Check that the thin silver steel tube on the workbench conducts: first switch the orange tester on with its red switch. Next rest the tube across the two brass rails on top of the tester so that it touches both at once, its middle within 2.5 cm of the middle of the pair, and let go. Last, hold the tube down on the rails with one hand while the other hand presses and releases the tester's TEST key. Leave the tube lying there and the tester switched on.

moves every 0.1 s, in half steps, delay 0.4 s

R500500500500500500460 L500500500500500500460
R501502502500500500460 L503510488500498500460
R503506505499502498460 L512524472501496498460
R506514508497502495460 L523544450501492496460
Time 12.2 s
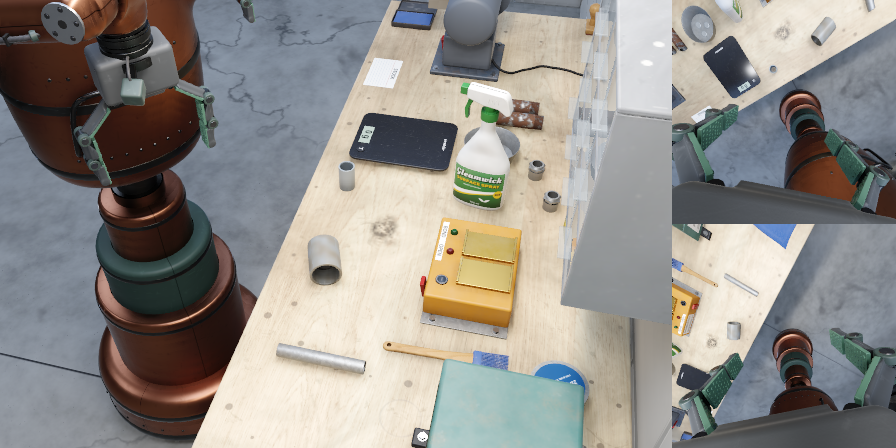C545 R430659441500600500413500450138e345609452 L471657542500600500413500451138e505607620

R507520510498504493460 L533560430500490494460
R509524511498504491460 L539572418500488492460
R511524514496504491460 L545578411498488491460e503478424
R513524514496504491460 L547582410498488491460
R512526516496504491460 L547582410496488491460
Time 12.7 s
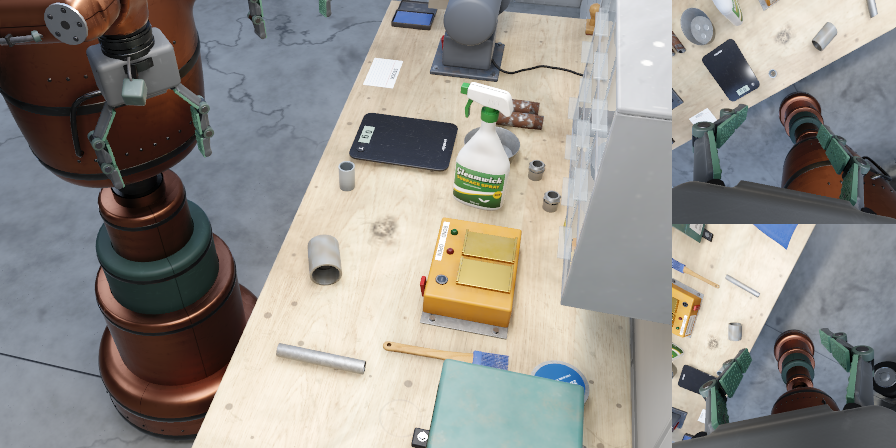C545 R431661442501600499413501451111e345609452 L473662536501600501415501448112e505606617

R512526516497504489460 L547584412496488491460
R511526514497504489460 L547586410495488490460e500500408
R511524514497504489460 L547586410495488490460
R510524515496504491460 L545586411495488488460
R510524515496504491460 L544588413493488488460
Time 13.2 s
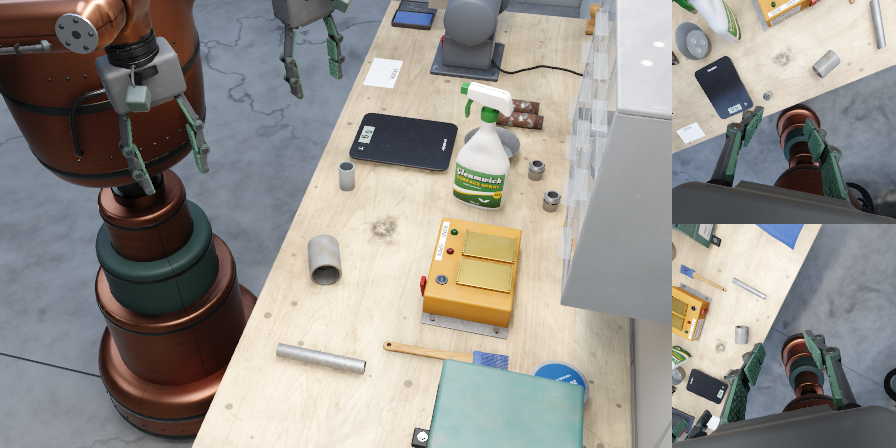C545 R434666445508600496411505454065e342611450 L483679516507600501420507440067e506602599

R510524515498504491467 L542590412493488488465
R511524514499504489500 L542592412491488489500e492530406
R510522515499504489500 L540592412491488489500
R508522515497504489500 L540592414489488486500
R510522515497504489500 L541594416489488486500
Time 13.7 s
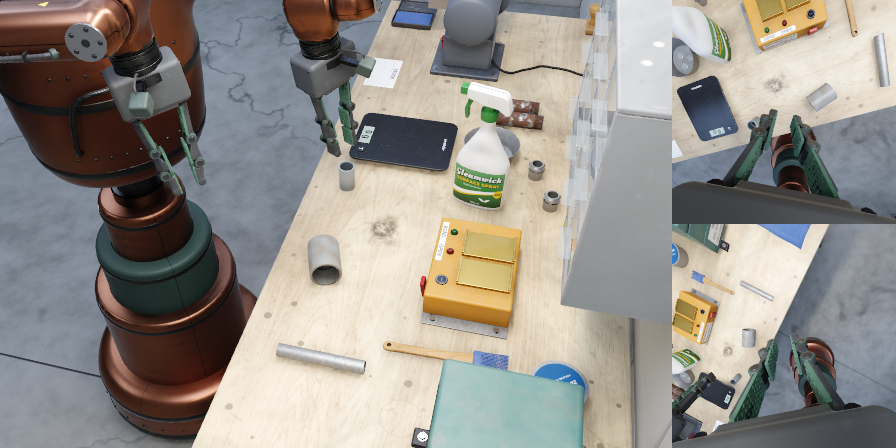C545 R436672448516598493411511457020e339612449 L493699497515599500427511433022e506604577

R510524515499504489500 L541594418489488486500
R512526516499504489500 L543596419489488486500
R511528518499504489500 L544594421489490486500e478562419
R511530518497504489500 L544590427489490488500e478564427
R511528518497504489500 L543578440491492489500
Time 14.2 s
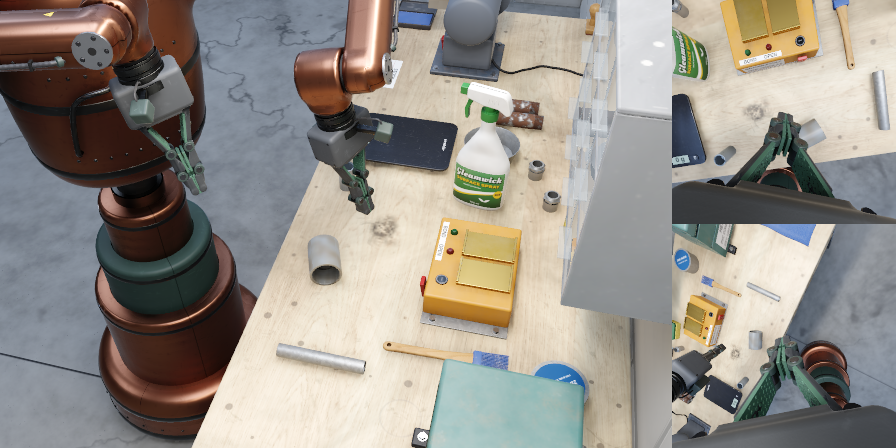C545 R439677451524597490411518459000e337614447 L502720478523597497435514426000e504612556

R511526518497504489500 L542562456492494491500
R508518515498504491500e496500499 L531540472
R504512509e496500499 L518520487
R501504504501500498500e498500499
Re498500499
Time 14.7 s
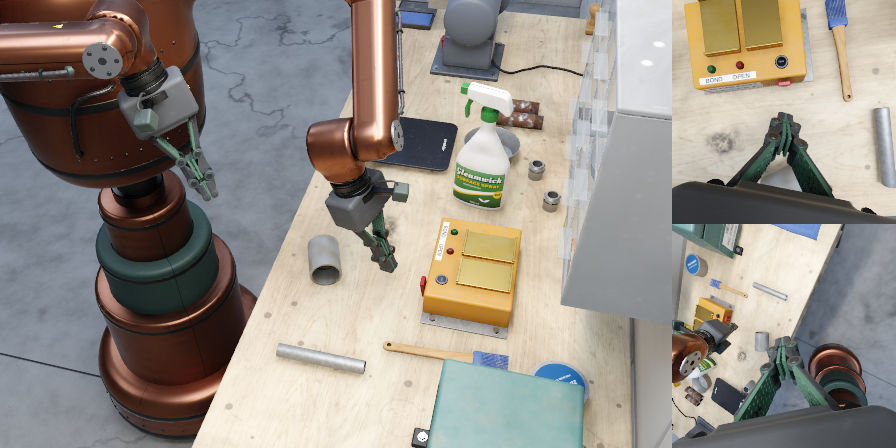C545 R441684455531594488411524462000e335617446 L512739462532595494442514420000e500627539

hold
hold
hold
R498498501
L500496500
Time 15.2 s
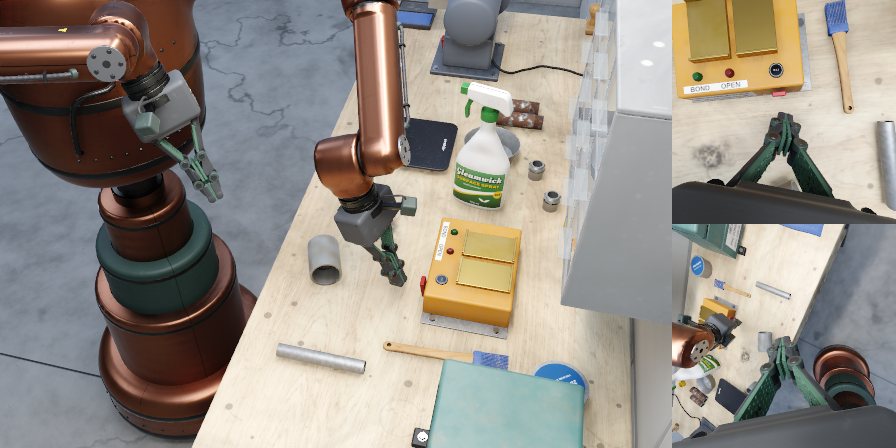C545 R442686456534593487411527462000e335617446 L515743460533594493443514419000e499632536

hold
R499498502
hold
hold
hold
L509500498
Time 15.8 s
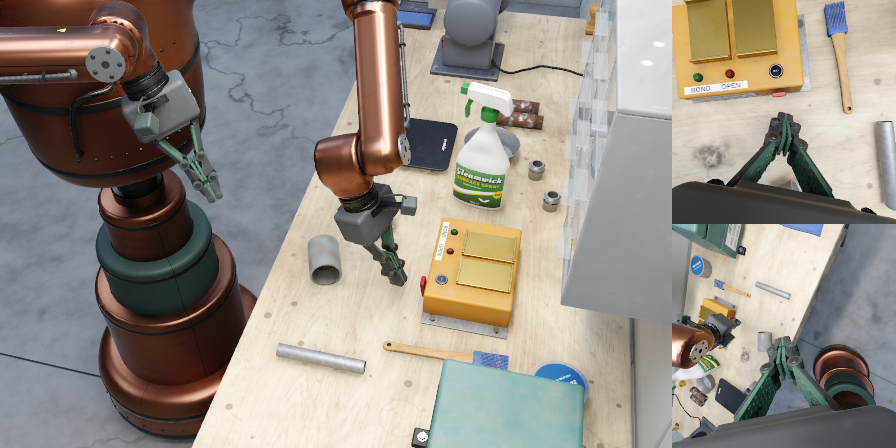C545 R442686456534593487411527462000e335617446 L515743460533594492443514419000e499631536

L518500495500498500500
L525500493
L526500491
L523502492
L521500494
L518500495
L516498496
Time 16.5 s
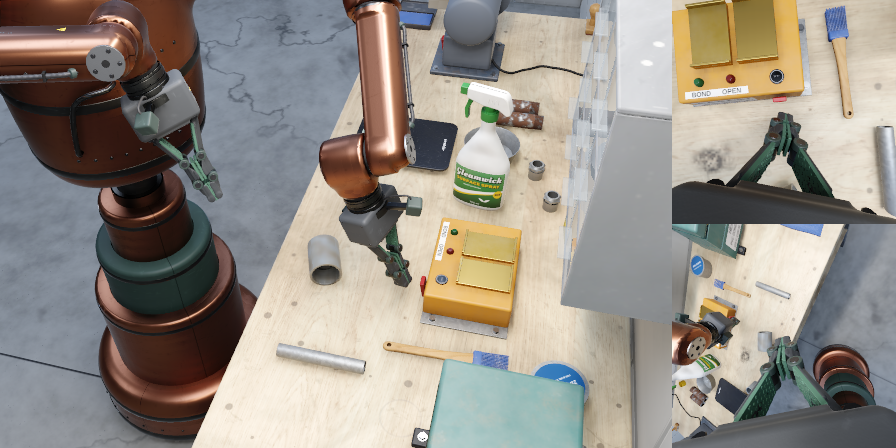C545 R442686456534593487411527462000e335617446 L518743459533594493443514419000e499632536

L516498496
L511498497
L491500504
L466502509
L464502510
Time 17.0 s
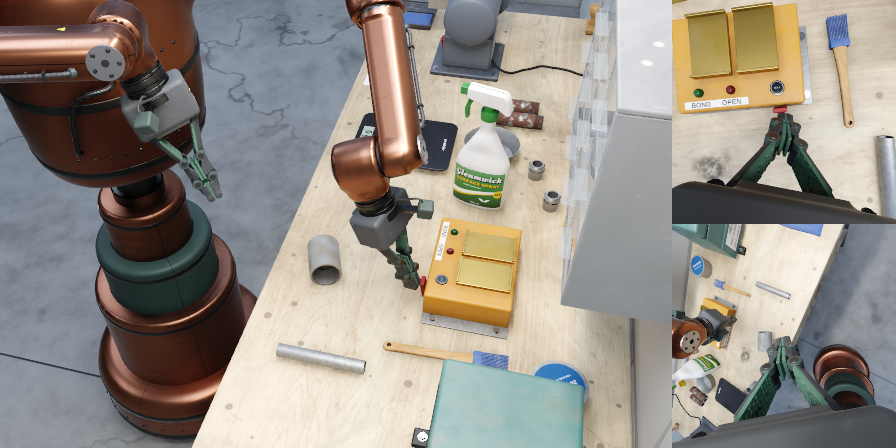C545 R442686456534593487411527462000e335617446 L521743458533594493443514419000e500635536

hold
hold
hold
hold
hold
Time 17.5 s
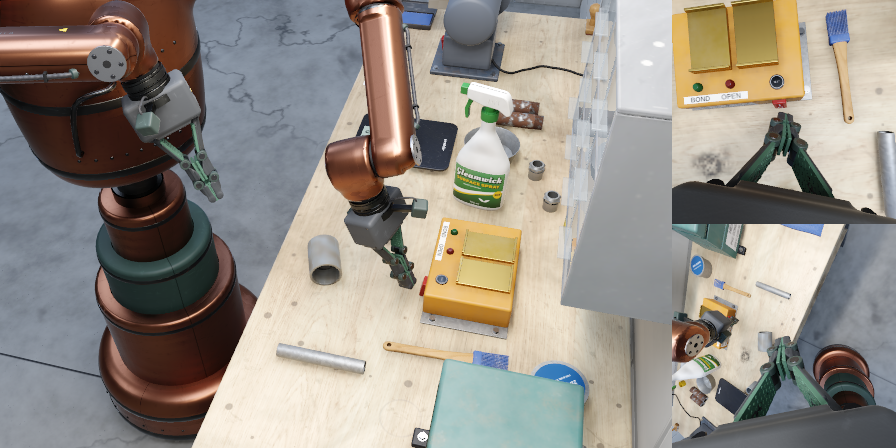C545 R442686456534593487411527462000e335617446 L518743459533594493443514419000e500633536

hold
L496498499
hold
hold
L484484497499498502540
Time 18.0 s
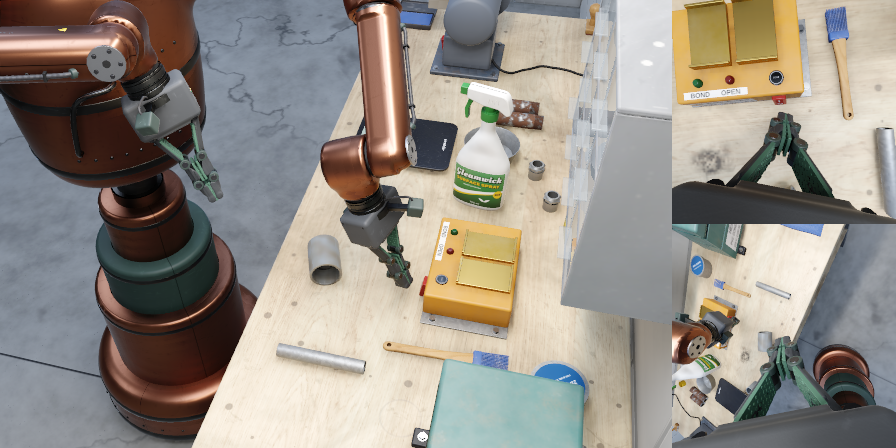C545 R442686456534593487411527462000e335617446 L518743459533594493443514419000e499633536

L467470490499494504540
L446460470497488510540
L432464447499484512540
L424470426497480516540
L418478416499478516540
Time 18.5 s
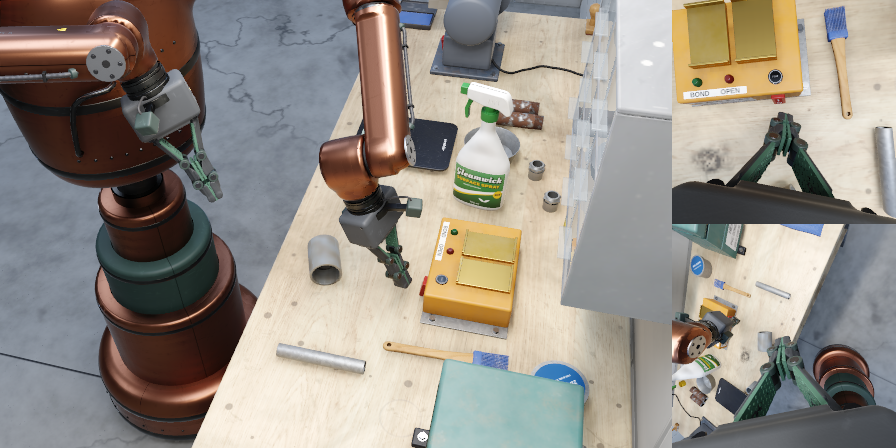C545 R442686456534593487411527462000e335617446 L517743459533594493444514419000e499632536

L418480411497478516532e441530433
L413480412497478516500
L412482416496476515500
L413484420496476515500
L424494432496478513500
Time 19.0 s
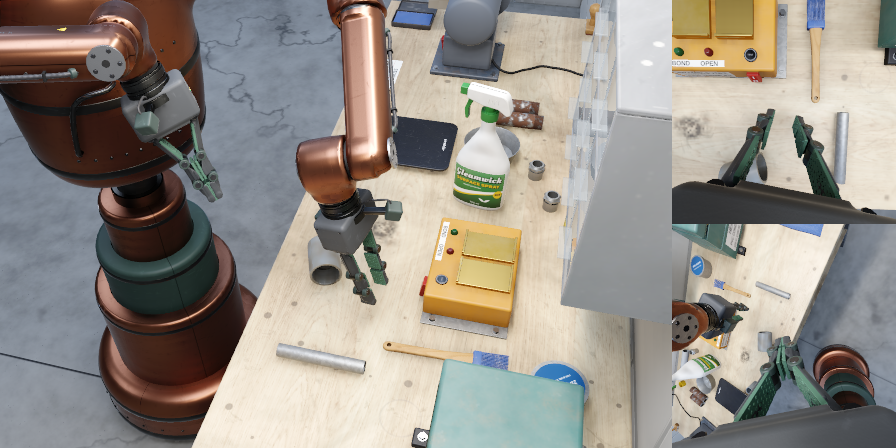C545 R442686456534593487411527462000e335617446 L503736447525597495453508412039e493633528

L439502445497482512500
L463506468
L484506485
L497500497
L500500500498500499500
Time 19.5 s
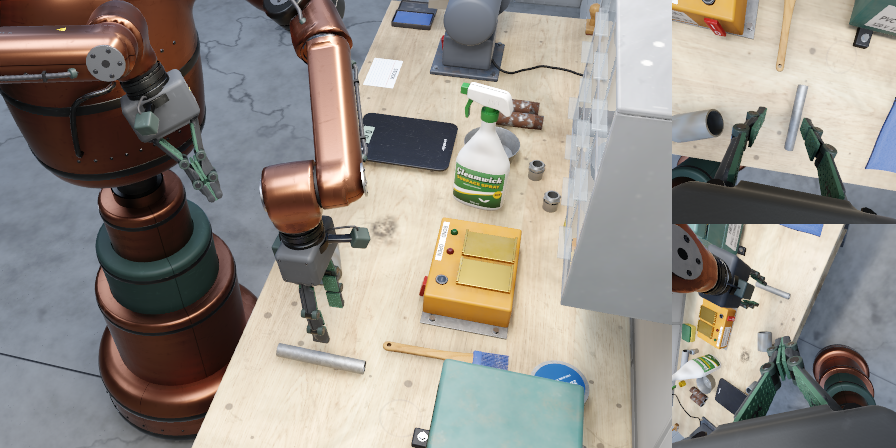C545 R442686456534593487411527462000e335617446 L484732428514599497469501405062e478642514

hold
hold
hold
hold
hold
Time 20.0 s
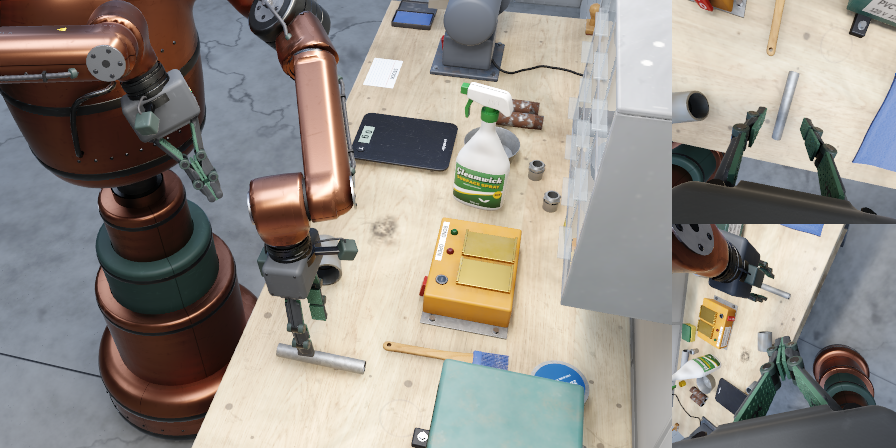C545 R442686456534593487411527462000e335617446 L479733424511599497474500404062e473646511

L502498501
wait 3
L502524501500500500482
L504548499
L509568498
L511570497
L509560496
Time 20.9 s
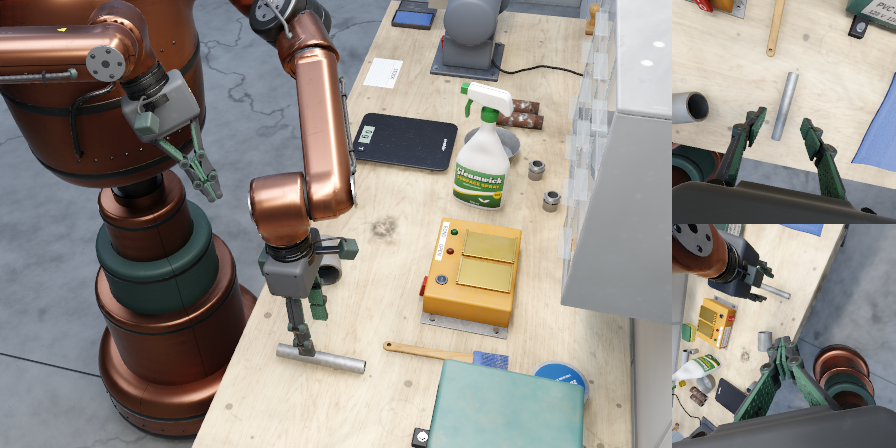C545 R442686456534593487411527462000e335617446 L479733424511599496474499404062e474646511

L505548497
L502528499
hold
L502502501
hold
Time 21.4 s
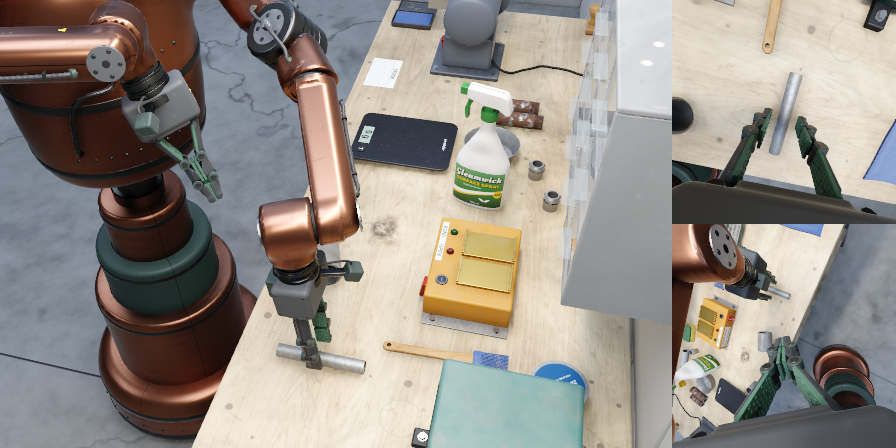C545 R442686456534593487411527462000e335617446 L481746424511599497474500404044e471656510

hold
L500500500500500500470
hold
hold
hold
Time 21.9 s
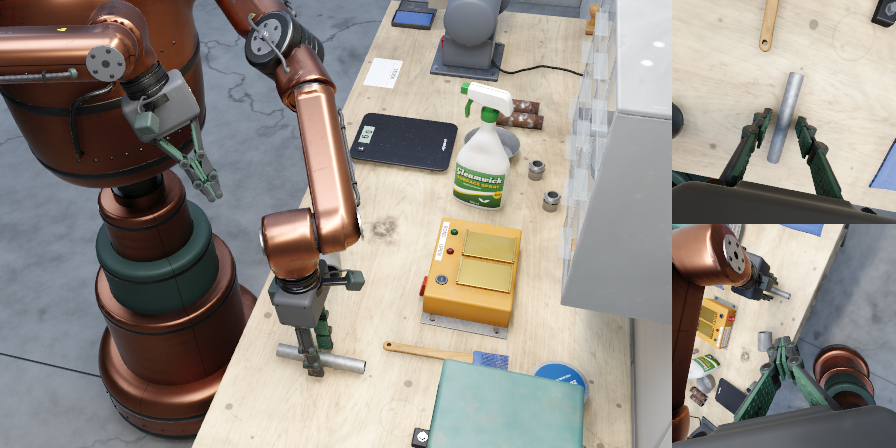C545 R442686456534593487411527462000e335617446 L482749423511599496474499404044e470659509

hold
hold
hold
hold
hold
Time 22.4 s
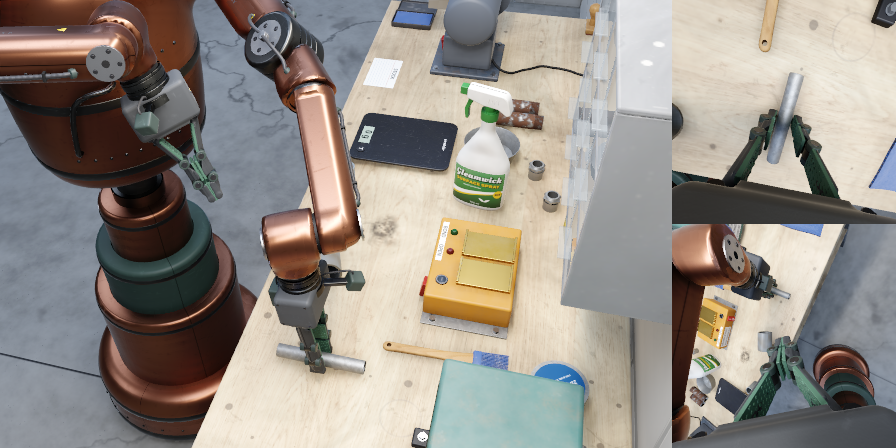C545 R442686456534593487411527462000e335617446 L482749423511599496474499404024e470659509

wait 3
R502502501 L499494502
R515514504499502496500 L503476505500494500500
R533528510499504489500 L508454507500488500500
R554544514496506484500 L524436517498476499500
R569552514495506480500 L538432528498468499500
R576552512495506480500 L555438539496460499500
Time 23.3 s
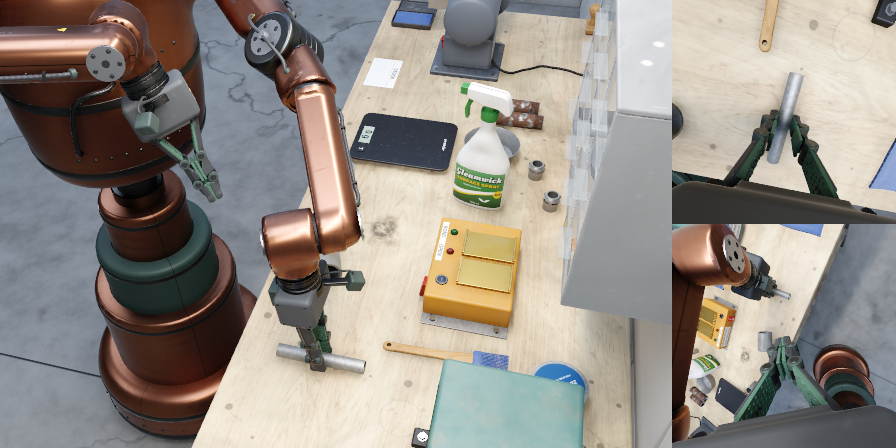C545 R442686456534593487411527462000e335617446 L481749423511599496474499404023e470659509

R578548510497506480500 L566450544498456499500
R576542505499506481500 L572462546498454499500e541454537
R572540504499506483500 L576468547499454498500e539462532
R568534501499506483500e549522510 L578474548497454497500
R566534501498506485500e549526510 L577476550497454497500
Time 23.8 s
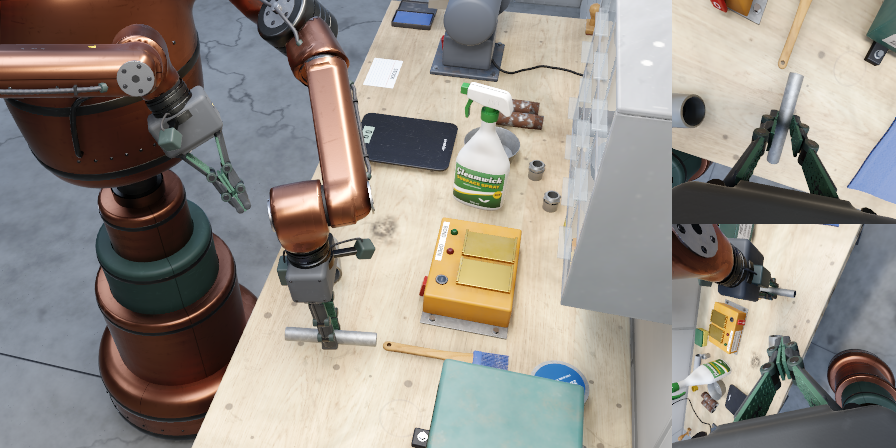C545 R454695458543589484413536465000e342622446 L487737428513599497492498400023e478648513

R569524499499506483500e545518511 L580476548495456496500
R566530501498506485500 L580480548497456497500
R565530498498506485500 L580486548497456497500
R566528496500506485500 L581484544496454499500
R568526497500506485500 L580486546497454497500
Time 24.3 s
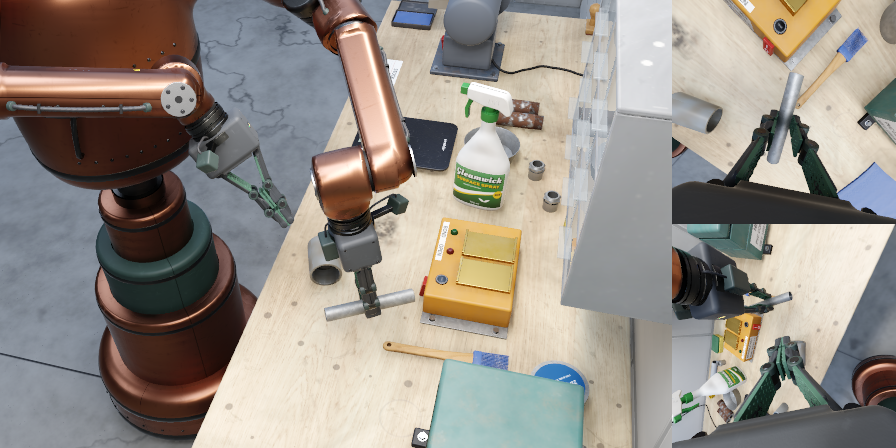C545 R470703459553583481417546469000e354628447 L504731438515599499527495404023e487639521

R568526497501506484500 L580486546495454496500
R570526497499506483500 L580488546495456496500
R570526495499506483500 L581490544495456496500
R574528495499506483500 L581492544497456497500
R579528494499506481500 L579496542497454497500
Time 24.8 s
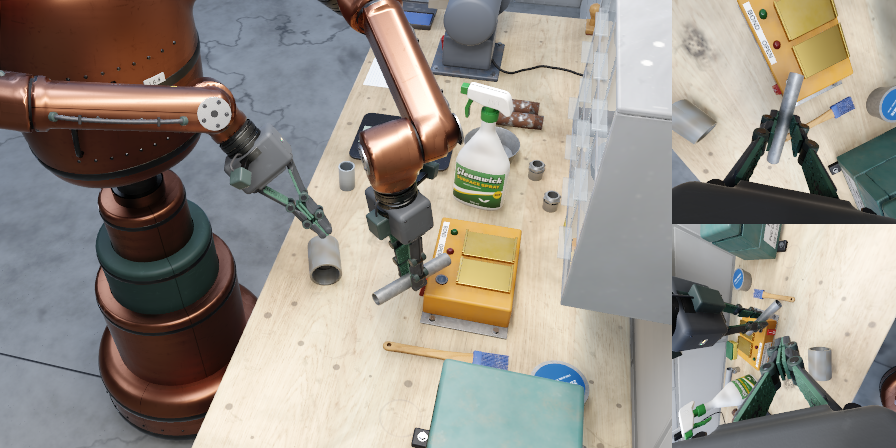C545 R485710458561577478421555473000e364635450 L522727448516599502558492419023e494636529

R585530494500506479500 L577500541495454496500
R591534495500508479500 L574506538495456496500
R593536496500508479500 L563516535497462497500
R588536497500506479500 L548524527497468497500
R572530496501504482500 L531528515499478498500
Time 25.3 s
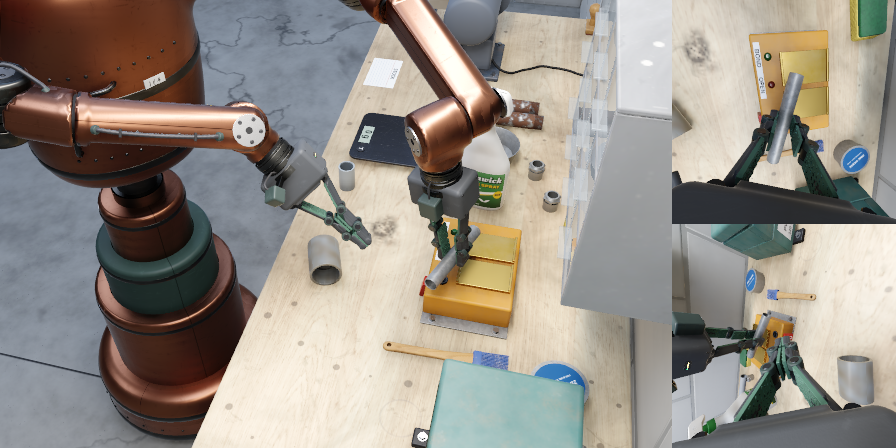C545 R501716457569568475427564476000e375644456 L540725458517598504582488444023e499638534

R551522498500504485500 L515524506499488498500
R528510498 L504516501
R510504501
hold
hold
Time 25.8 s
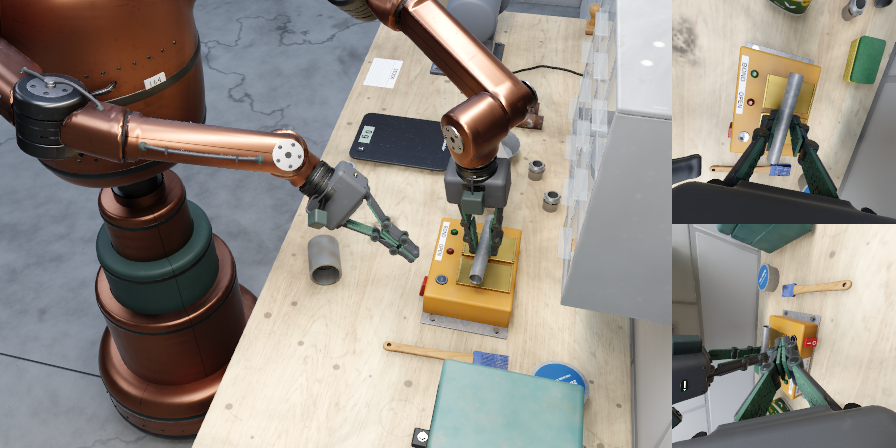C545 R521724456577558472436574480000e388657466 L554729465518598506594485469023e501645536

hold
hold
hold
L500500500
L502504499
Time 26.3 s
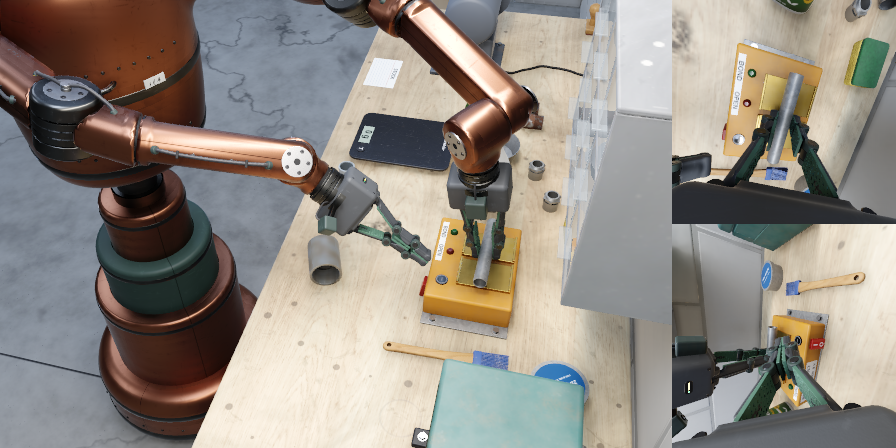C545 R524726456578555471439577480000e390660469 L554731465518598506594484471023e501647535

L502506499
L502508499
L501508498
R500498500 L499508498
L499508498
L500508500
L500498500
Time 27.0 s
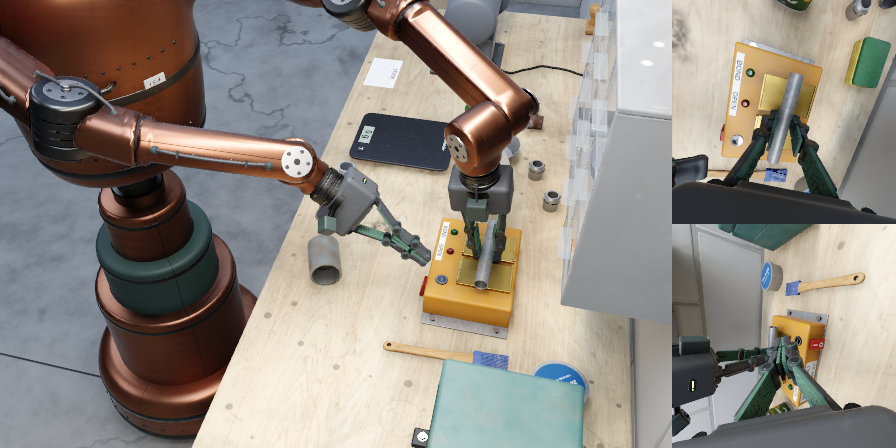C545 R524726456578555471439577480000e390660469 L555733465518598506594485471023e501648534

hold
hold
hold
L498498501
hold
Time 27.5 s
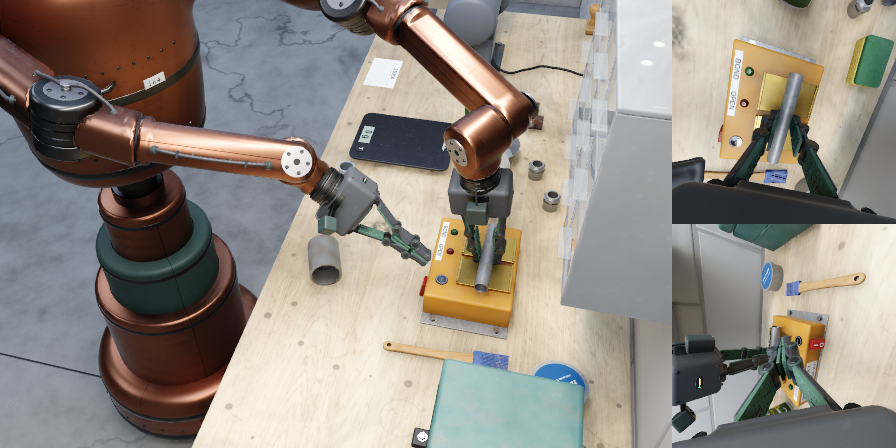C545 R524726456578555471439577480000e390660469 L555734464518598506594484471023e500650534

L498498499500500500510
R504502499 L500498500
R511508497
R523514494 L499498502
R531520492 L499496502
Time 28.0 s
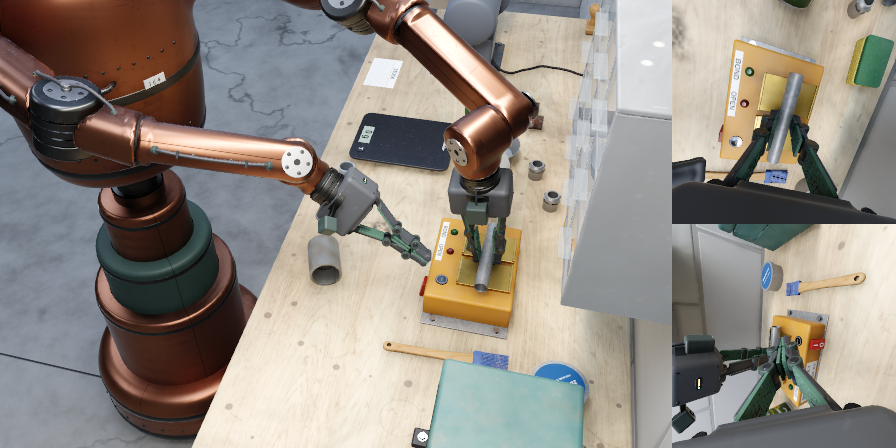C545 R524726456578555471439577480000e390660469 L555734465518598506594484471023e501649534

R534520491501500498500 L500488506498500501500
R531520492 L501478511494500505500
R523520494 L502470515492500506500
R514518496 L501468517490500505500
R507516498 L500474515493500504500
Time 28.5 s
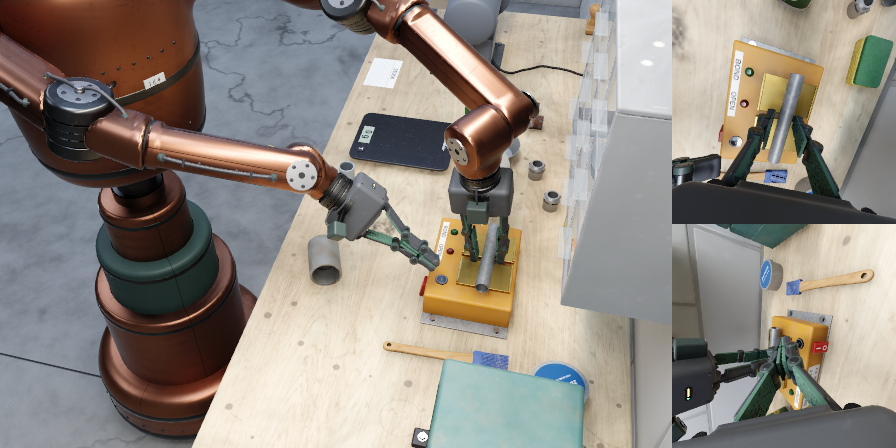C545 R529728455578555471439576480000e393664473 L555734465518598506594485471033e501649534

hold
hold
hold
R498500499
L500500500500500500467
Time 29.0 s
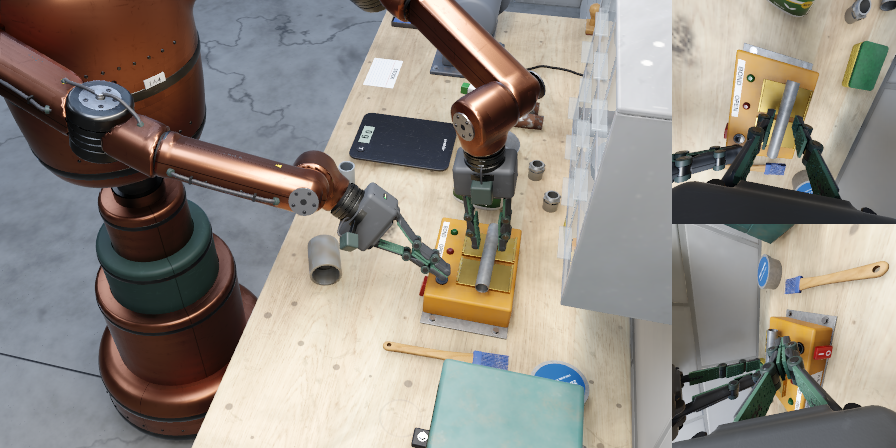C545 R533733454579555472439577480000e398671481 L556728468515599501595486472033e505642541

hold
L502500501499502502500
L504500501
L504502501
hold
L498502499
